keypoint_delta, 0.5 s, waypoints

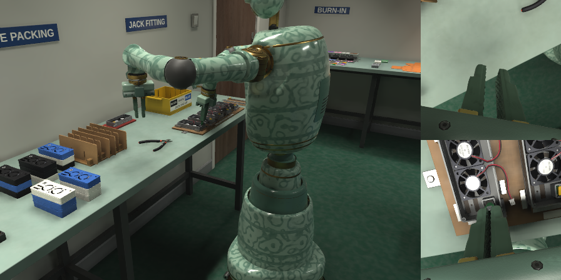R -32 546 1583, -17 98 10, 48 -1 88, 3. L -260 414 1243, -1 100 0, 96 1 29, 13. Base. Camera 607, 0 38 92, 100 0 0

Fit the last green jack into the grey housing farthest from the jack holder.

R497510497504501510500500502 L500500500 B500500500
